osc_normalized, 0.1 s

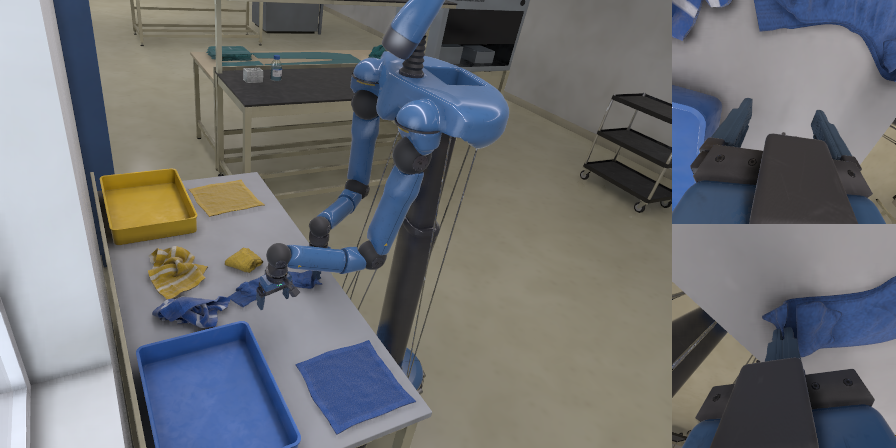R 269 6 854, -3 1 -100, 98 -21 -3, 3. L 468 200 927, 0 -21 -98, -93 -35 7, 86. Base. Camera 703 1432 2045, -27 -80 -54, -96 26 11

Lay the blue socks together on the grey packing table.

[0.036, -0.010, 0.031, 0.006, 0.025, 0.000, 0.95, 0.000, 0.000, 0.000, 0.000, 0.000, 0.000, -0.83, 0.000, 0.000, 0.000]
